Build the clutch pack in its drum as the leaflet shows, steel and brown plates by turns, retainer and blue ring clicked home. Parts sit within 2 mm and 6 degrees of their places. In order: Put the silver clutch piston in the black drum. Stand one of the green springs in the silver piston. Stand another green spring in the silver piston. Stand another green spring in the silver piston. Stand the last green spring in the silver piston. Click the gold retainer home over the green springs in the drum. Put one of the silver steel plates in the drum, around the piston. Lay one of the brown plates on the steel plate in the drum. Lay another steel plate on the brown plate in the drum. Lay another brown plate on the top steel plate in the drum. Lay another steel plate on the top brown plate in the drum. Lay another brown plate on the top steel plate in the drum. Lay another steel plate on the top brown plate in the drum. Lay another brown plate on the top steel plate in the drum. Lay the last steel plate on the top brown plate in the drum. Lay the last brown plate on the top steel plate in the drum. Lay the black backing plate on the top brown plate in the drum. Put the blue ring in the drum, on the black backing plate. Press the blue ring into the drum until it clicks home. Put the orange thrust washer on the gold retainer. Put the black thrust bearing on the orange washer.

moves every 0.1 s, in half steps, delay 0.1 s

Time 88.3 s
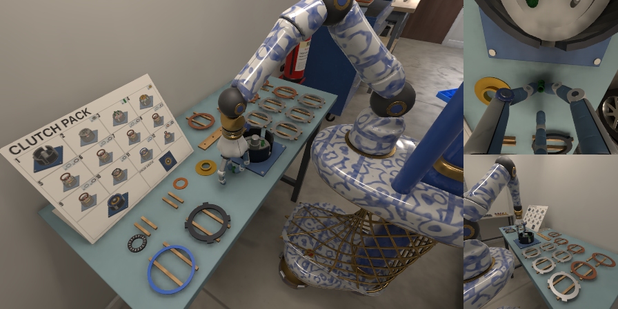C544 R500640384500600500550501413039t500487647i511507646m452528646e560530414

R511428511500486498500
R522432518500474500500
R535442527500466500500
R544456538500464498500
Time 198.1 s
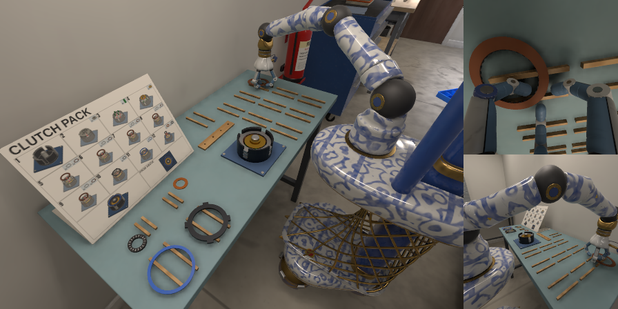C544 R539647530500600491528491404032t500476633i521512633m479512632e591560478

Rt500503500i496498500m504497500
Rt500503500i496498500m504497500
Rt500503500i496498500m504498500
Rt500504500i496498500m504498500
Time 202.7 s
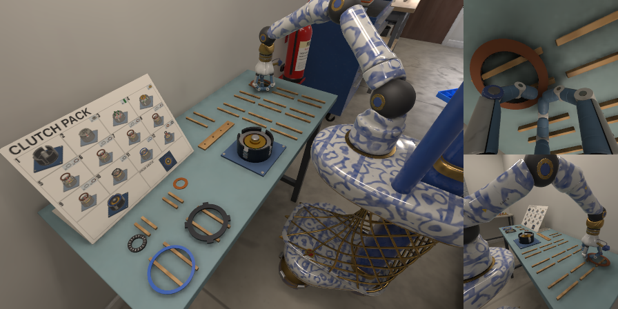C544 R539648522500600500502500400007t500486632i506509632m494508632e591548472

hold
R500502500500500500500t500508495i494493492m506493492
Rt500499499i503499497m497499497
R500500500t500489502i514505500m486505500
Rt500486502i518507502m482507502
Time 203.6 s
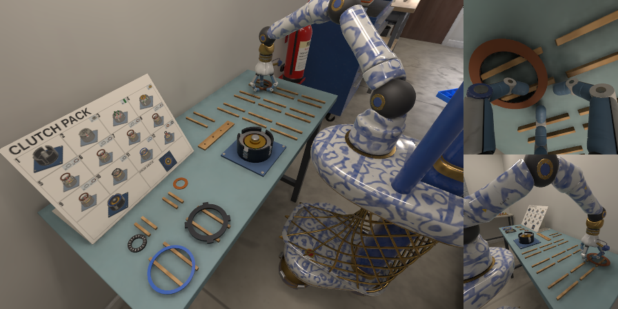C544 R539648522500600500502500400043t500470632i525515633m475514632e591548472

Rt500497501
Rt500502500
Rt500503500
hold
hold
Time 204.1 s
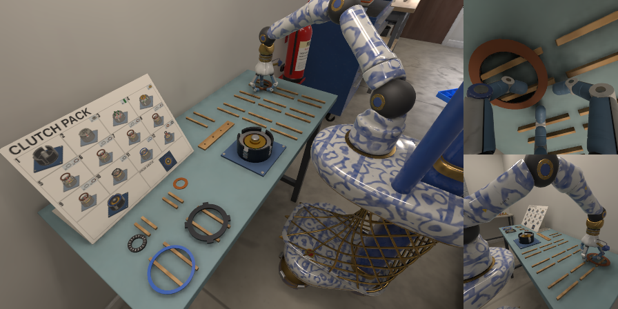C544 R539648522500600500502500400042t500470633i525514633m475514632e591548472

Rt500501500
hold
R500498500t500501500
R500496500
R500492500t500502499
R500484500
R500474500t500500499
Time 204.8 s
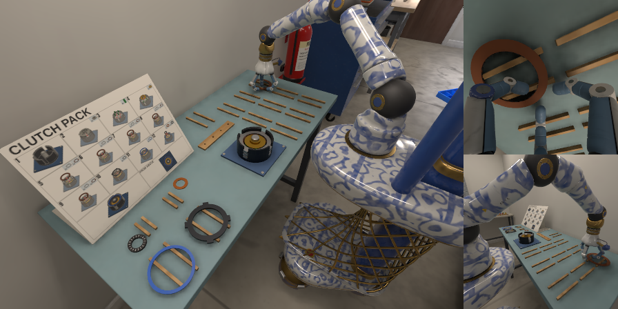C544 R539646522500600500502500400041t500472632i525514633m475514632e591547472

R500462500t500499500
R500448500
R500442498
R500436500
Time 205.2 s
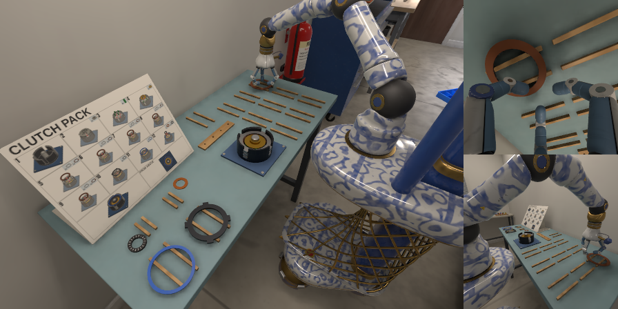C544 R539636522500600500502500400042t500471632i525514633m475514632e593543469

R500440500
R500448500
R500464500
R500482500
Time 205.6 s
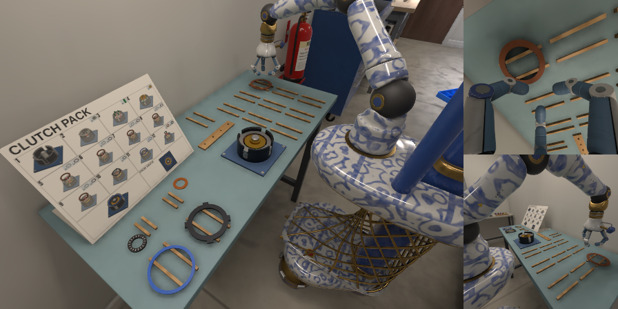C544 R539625522500600501502501400042t500471632i525514633m475514632e594539467

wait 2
Rt500500501
Rt500489506i509505506m491505506
Rt500463510i532519512m468519512
Rt500440503i556533504m444533504
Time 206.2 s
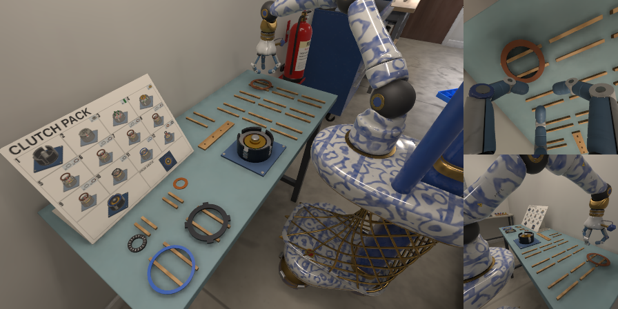C544 R539625522500600500502500400052t500465636i529517636m470517636e594539467

Rt500436491i559534491m441534491
Rt500457486i540523485m460523485
Rt500477488i521512487m480511487
hold
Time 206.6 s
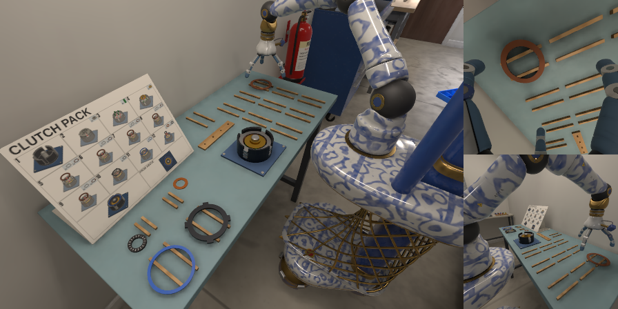C544 R539625522500600500502500400142t500396631i590552633m409552633e594539467

Ri503502497m497502497
R500500504t500503502i497498502m502499501
R498500526502496500500t500509507i491495505m508496505
R497506553506490499500t500511509i489494507m511494508
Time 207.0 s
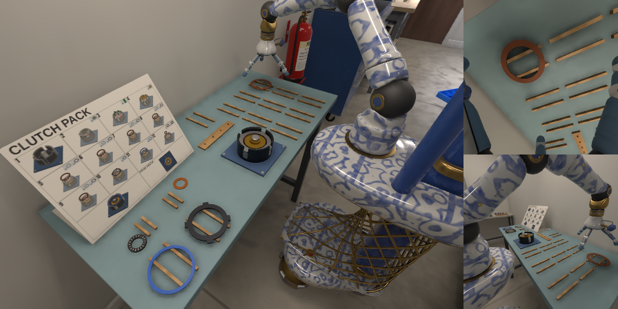C544 R539625523500600500502500400142t500393629i593554630m406554630e593541468

R495524577510486501500t500512509i489494508m511494508
R494542587512484501500t500512509i489494509m510494508
R494552573512486501500t500510507i491494507m506497504
R496550547510488501500t500503502i496497503m505497503
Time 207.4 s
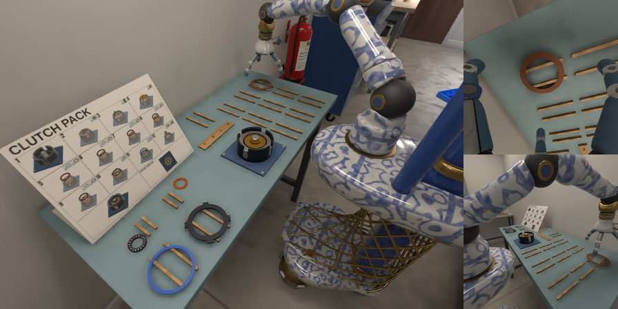C544 R537631539499600506513506401142t500408640i580547640m419547639e589554475

R498530522t500503501i497498502m504497503
R499510508504498502500i495497503m505497503
Rt500515505i477487508m522488508
Rt500501501i500500501m501500501
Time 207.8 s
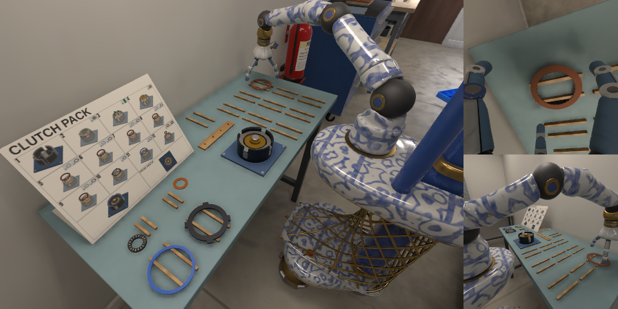C544 R537636543498600510517510402142t500412643i575543644m424544643e588557476

Rt500514506i483490506m519489507
Rt500493498i511506495m490505496
Ri508505496m492504497
hold
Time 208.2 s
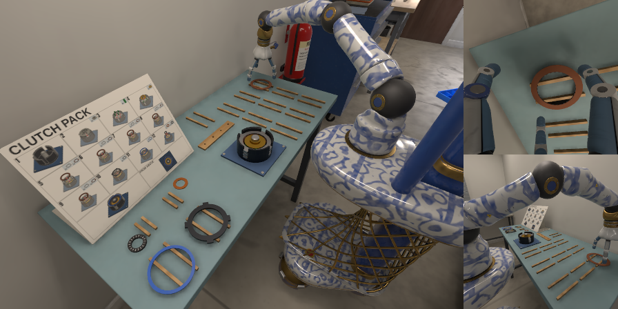C544 R537636543498599510516510402141t500418646i567538647m433539647e588556476

hold
hold
R500510500
R498520502
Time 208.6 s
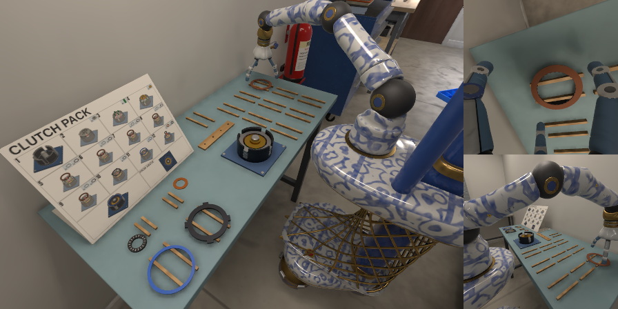C544 R537636543498599510516510402142t500412643i575544644m424543644e588557476

R498530502
R498534502
R498528500
R500520500
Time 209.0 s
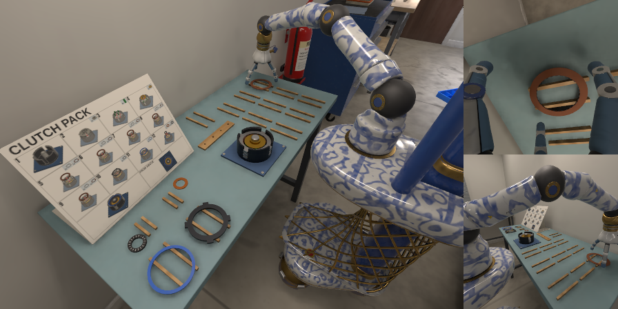C544 R536643544498599510516510402142t500412643i575544644m424543644e587560477

R500510500
hold
hold
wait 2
Ri493496502m506497502
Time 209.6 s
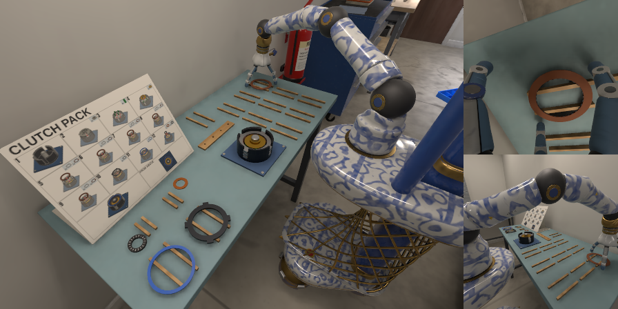C544 R536645544498599510516510402142t500412643i575544644m424543644e587560477

Ri485491506m515492506
Ri485491506m515492506
Ri485491504m515491504
Ri485491503m515491503
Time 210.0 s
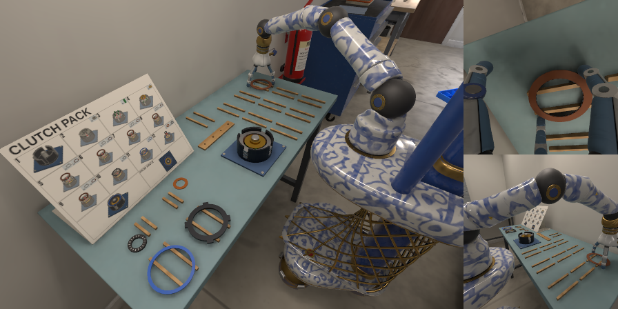C544 R536645544498599510516510402138t500412643i562535649m438536649e587560477

Ri484492503m515491503
Ri483494502m517494502
Ri483497502m517497502
hold
hold
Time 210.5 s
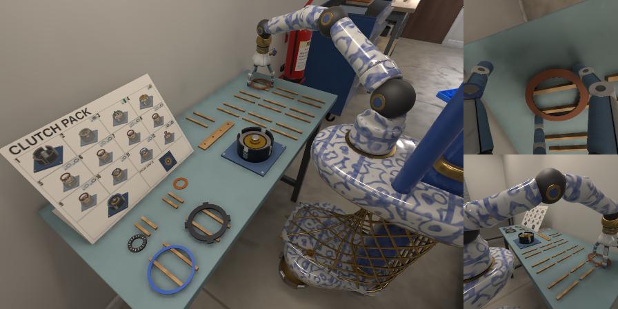C544 R536645544498599510516510402133t500412643i560530650m439531650e587560477

R500474498
R499448494
R497436470500506500500
R495440440500510500500
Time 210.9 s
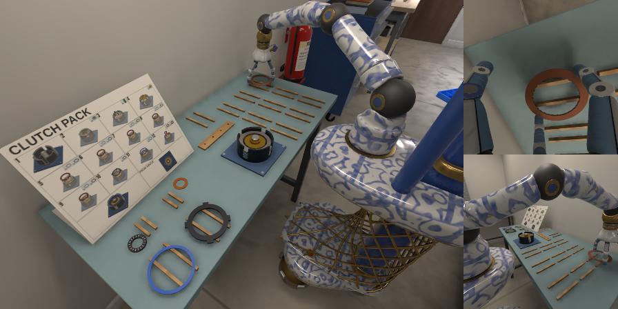C544 R536636541498599510515511402133t500412643i560530650m439531650e588554475

R491448417500514500500
R489460403498518498500
R489472397498520498500
R489476393498520500500
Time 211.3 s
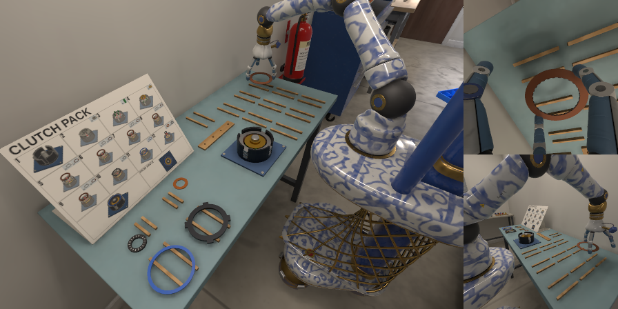C544 R534628522500599511503511401133t500412643i560530650m439531650e591537464

R490480392498518500500
R489484393498518500500
R488488391498520498500
R488488391496520498500
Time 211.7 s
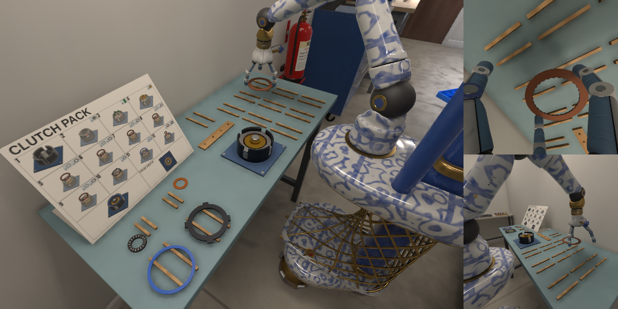C544 R532624499501599512489512401133t500412643i560530650m439531650e591526450

R489490393496518500500
R488492391498518500500
R488494391498520500500
R488496391498520498500
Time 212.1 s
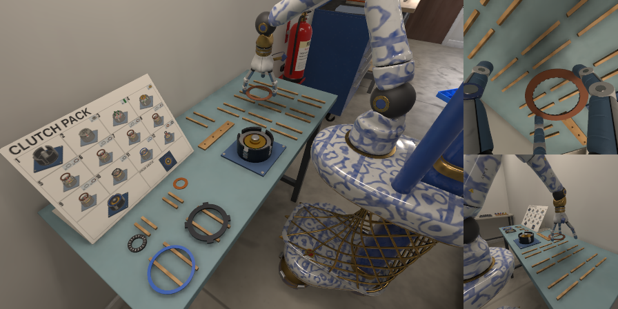C544 R530623476502599511475511404133t500412643i560530650m439531650e591519438

R488498391498520498500
R488498391498518500500
R488498391498518500500
R488500391496518500500
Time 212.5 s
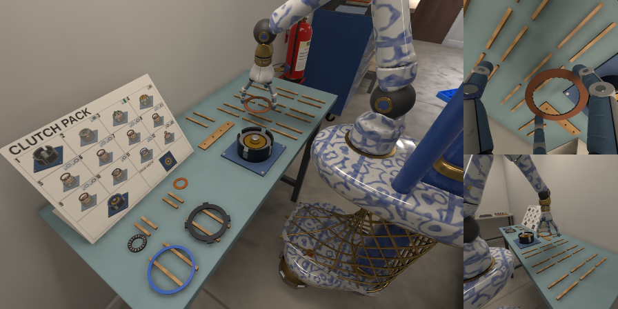C544 R528622453503599510461511408133t500412643i560530650m439531650e591515428

R488504391498518500500
R489506393498520500500
R489508395498520500500
R489512403498518500500
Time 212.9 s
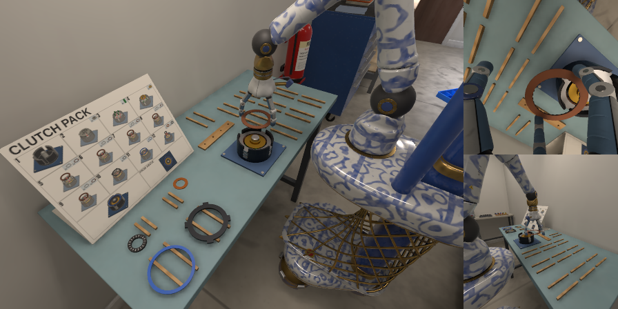C544 R526624430504599509448510415133t500412643i560530650m439531650e589514421

R493516420498514498500
R495518446498510498500
R498512472
hold
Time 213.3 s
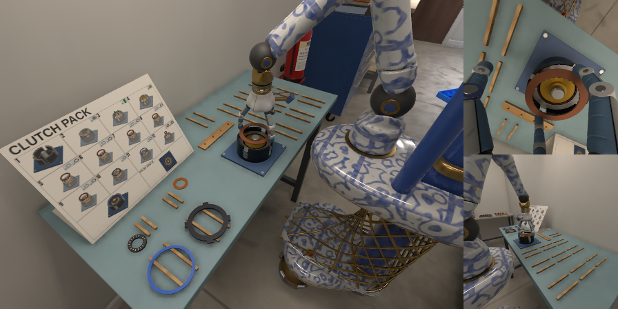C544 R525627417506599509442511419133t500412643i560530650m439531650e585515418

hold
hold
hold
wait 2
R500502500496500502500
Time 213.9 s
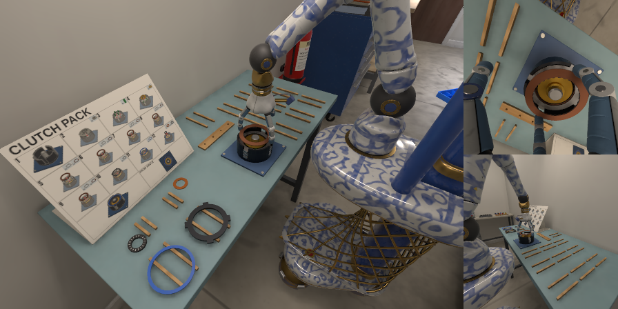C544 R525627417506599508442510419133t500412643i560530650m439531650e585515418

R500504500494500505500
R500506500
R500508500
R502514500e493506511
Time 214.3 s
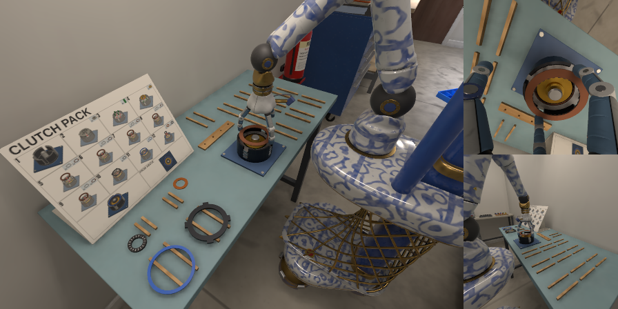C544 R525628417504600506442507419133t500412643i560530650m439531650e585515419

R502518502
R500516500
R500510500
R500504500
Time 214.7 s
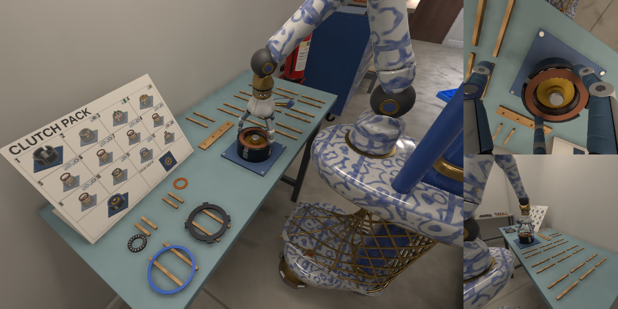C544 R525632417504600506442507419133t500412643i560530650m439531650e583516421

hold
hold
R500502500i492499501m508499501
Ri500500501m500500501
R500500500t500499500i501500500m499500500
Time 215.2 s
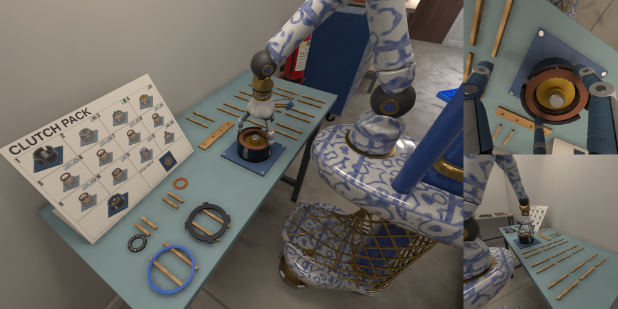C544 R525632417504600506442507419134t500412643i561531649m438531650e583517421

R500498500t500498499i501501500m499501500
R500492500t500497499i501501500m499501500
R500486500t500497499i502502500m498502500
R500470500t500496498i511508496m490508496
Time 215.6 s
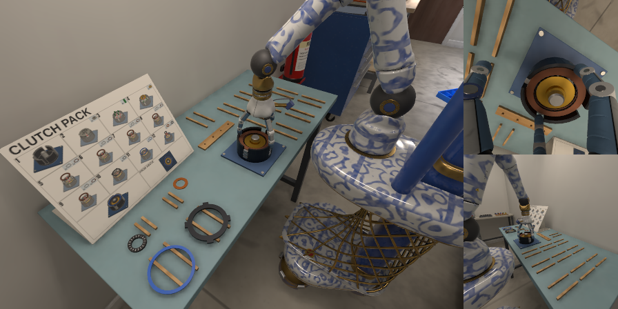C544 R525631417504600506442507419139t500409642i563532649m436532650e584516421

R500458496500498500500t500501500i511510495m489509495
R488464479500494500500t500503501i510509495m491509495
R472482456500488500500i505506497m494506497
R454496434502480498500t500502501i503503498
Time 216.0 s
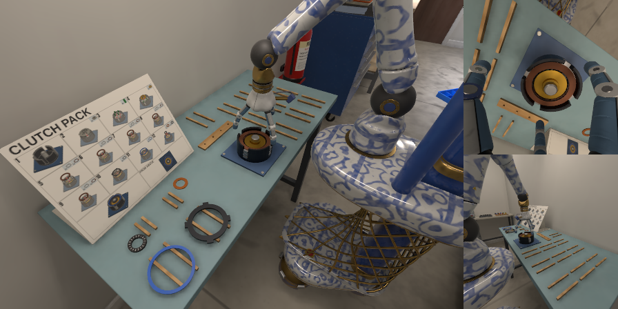C544 R522624413504600506446507416142t500411643i574542645m426542645e585515418

R444502417502472498500m498502499
R440506407500470500500i501501499
R441508405500470502500t500501500
R441510405500470502500
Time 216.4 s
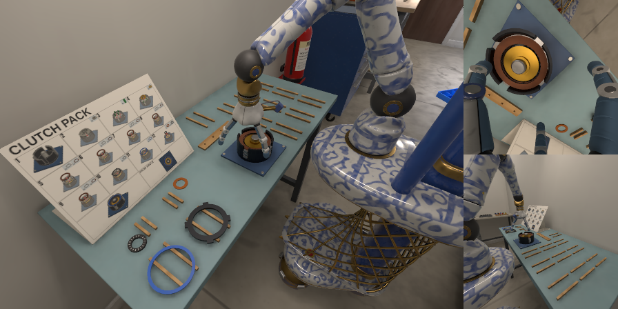C544 R510625394503600508465509407142t500411643i576543643m424544644e572521416

R439512405500470500500
R439516405500470500500
R440516407500470502500
R440518407500470502500
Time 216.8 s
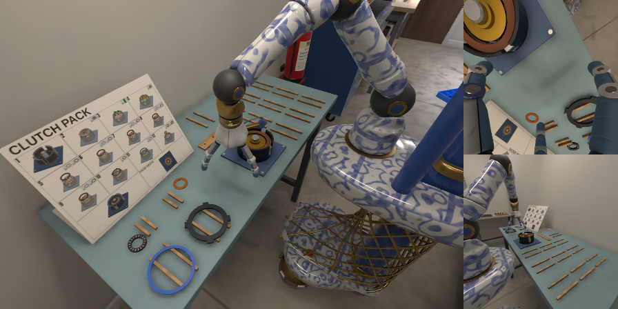C544 R497628374502600509486509401142t500412643i576543643m424544644e558532408

R442520407500470502500
R442524409500468502500
R446526416500470504500
R456528436500476504500
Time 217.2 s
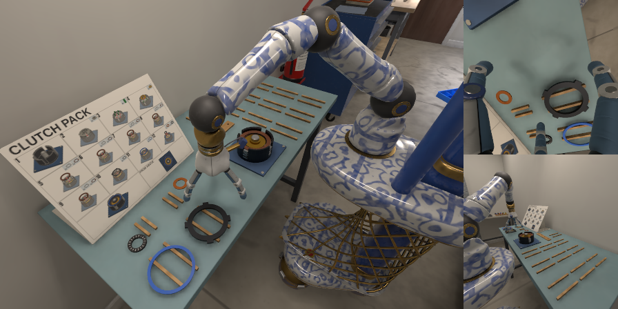C544 R485632355500599510509510401142t500412643i576543643m424544644e546547395

R470528456500484502500
R484516477500492502500
R495506492
hold
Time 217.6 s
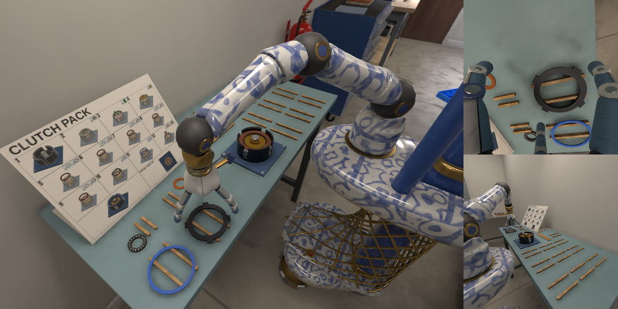C544 R481636348499599511516511402142t500412643i576543643m424544644e544554389

hold
hold
hold
R498508500
R498518498498498500500
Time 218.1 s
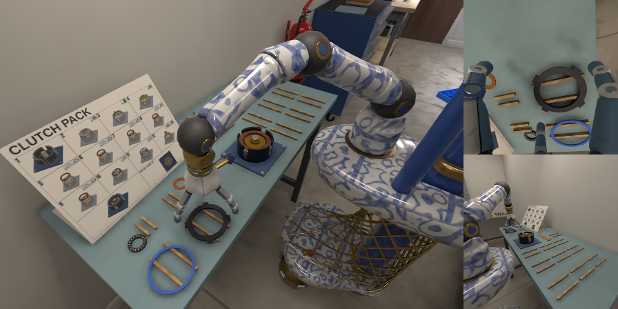C544 R481637349498599511516511402142t500412643i576543643m424544644e543554390

R498528498
R500534498
R500528498
R500518500
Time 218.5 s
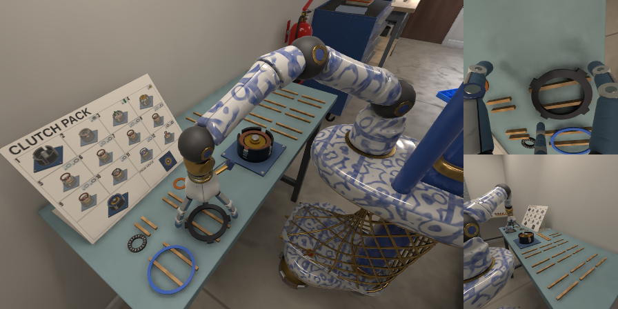C544 R480643348499600510517510402142t500412643i576543643m424544644e542556389

R500508502
hold
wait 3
Ri491495504m509495503
hold
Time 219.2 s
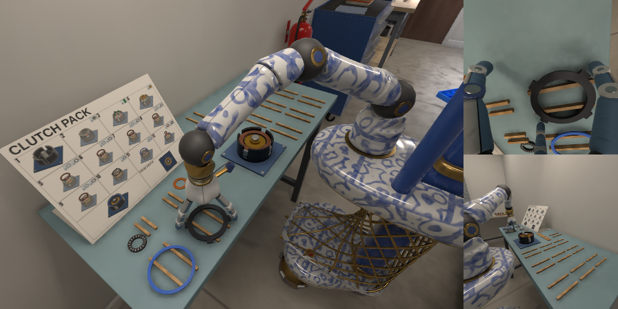C544 R480644348498600510517510402142t500412643i574543644m425543644e542557389

Rm508495502
Ri492496502
R500500500i490495502m506497501
Ri490496501m508497501
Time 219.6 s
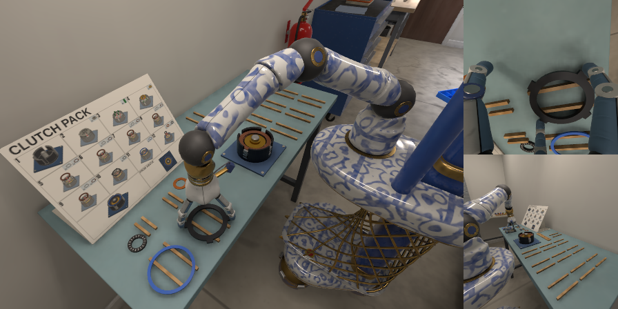C544 R480644348498600510517510402142t500412643i569538646m430538645e542557389

Ri488496501m512497502
Ri486498502m515498504
Ri485499503m518499504
Ri483500505m521499506
hold
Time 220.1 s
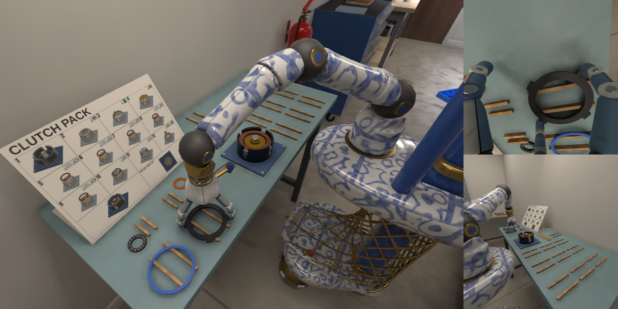C544 R480644348498599510517510402142t500412643i568538645m432539646e542557389

hold
R505474506
R509450515500504500500
R525436538500512500500
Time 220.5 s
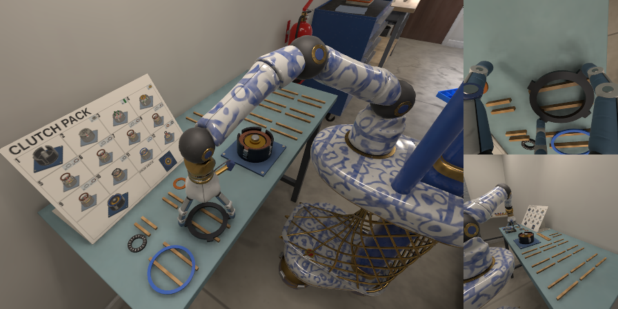C544 R481639349498600510515510402142t500412643i569539646m432539647e543553391

R542438563500522500500
R551448580500526500500e544426564
R556456587500528498500
R558466589498530498500
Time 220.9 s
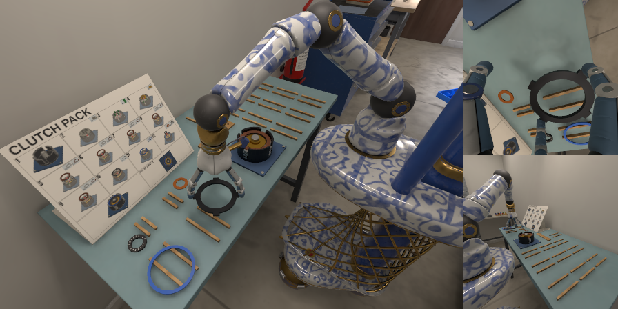C544 R491629365499599510498510401142t500412643i569539646m433539647e553538403

R558470589498530498500
R560474593500530498500
R558480593500528498500
R560484593500530498500
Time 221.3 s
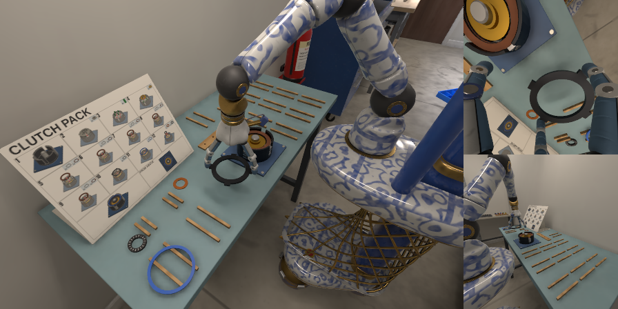C544 R504624384501600509477509403142t500412643i569539646m433539647e567525413

R560486593500530498500
R561492595500530498500
R561496595500528498500
R558504591498528498500
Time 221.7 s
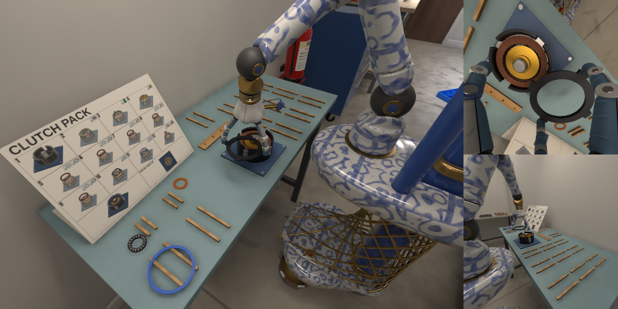C544 R516622404503600508457509410142t500412643i569539646m433539647e581517417

R554512584498528498500
R542522565500524498500
R528528542500516498500
R512520521
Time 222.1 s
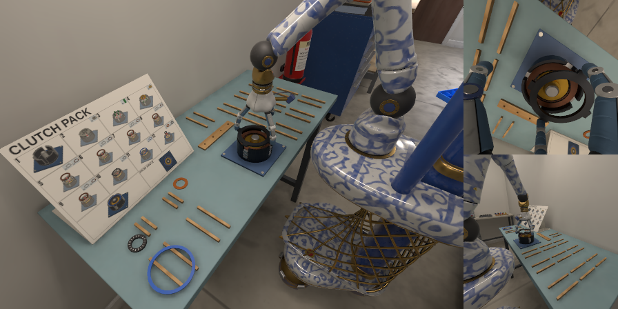C544 R525627418505600507442508419142t500412643i569539646m433539647e586515420

R505506508500502500500
R502498500
hold
hold
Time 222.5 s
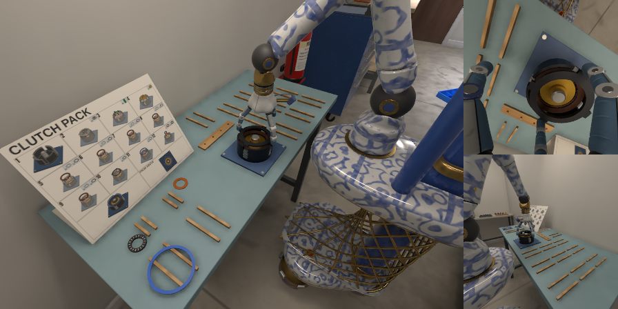C544 R526628419505600507441508419142t500412643i569539646m433539647e586515420

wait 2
R500500502
R498502504500500500500
R500506504
R500508500
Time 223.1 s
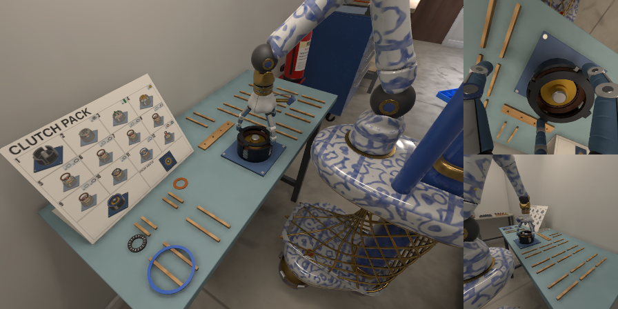C544 R526629419505600507441509419142t500412643i569539646m433539647e585515420

R500512500
R500518500
R500516500
R500514500
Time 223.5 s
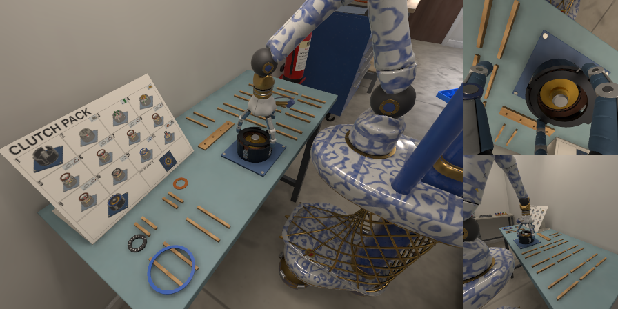C544 R526631419505600507441508419142t500412643i569539646m432539647e584516421

Ri496499501m502499499
Ri493498502m503498499
Ri489496502m503498499
Ri485496503m507497500
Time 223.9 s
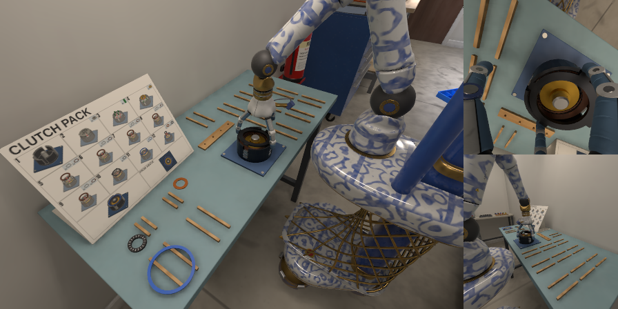C544 R526633419505600506442508419142t500412643i569539646m431538645e583517421

Ri483495503m510498502
R500500502502504500500i482496504m513499504
R502500502502508500500
R502500500500508500500
